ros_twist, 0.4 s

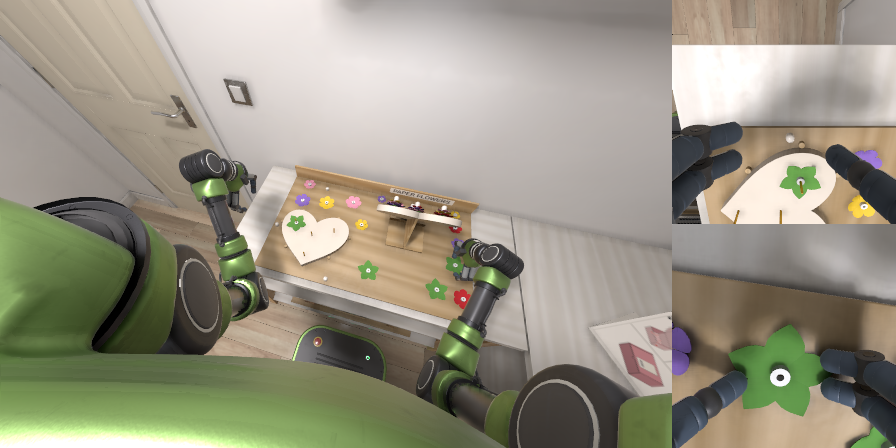R 503 -322 16, 0 0 -100, -97 -24 0, 52, tips 0 -35 134, 12 34 136, -12 34 136. L 475 448 171, 0 0 -100, 100 -9 0, 61, tips 0 40 139, 12 -39 140, -12 -39 140. Base. Camera 98 19 811, 49 14 -86, 28 -96 0

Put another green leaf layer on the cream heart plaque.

right_twist: {linear: {x: 0.000, y: 0.000, z: -0.012}, angular: {x: 0.00, y: 0.00, z: 0.00}}
right_gripper: {position: 0.047}
right_thumb: {thumb_x: 0.000, thumb_y: -0.007, thumb_z: 0.004}
right_index: {index_x: 0.000, index_y: 0.008, index_z: 0.005}
right_middle: {middle_x: 0.000, middle_y: 0.008, middle_z: 0.005}
left_twist: {linear: {x: -0.001, y: 0.001, z: 0.000}, angular: {x: 0.00, y: 0.00, z: 0.00}}
left_gripper: {position: 0.061}
left_thumb: {thumb_x: 0.000, thumb_y: 0.000, thumb_z: 0.000}
left_index: {index_x: 0.000, index_y: 0.000, index_z: 0.000}
left_middle: {middle_x: 0.000, middle_y: 0.000, middle_z: 0.000}
cmd_vel: {linear: {x: 0.000, y: 0.000}, angular: {z: 0.000}}
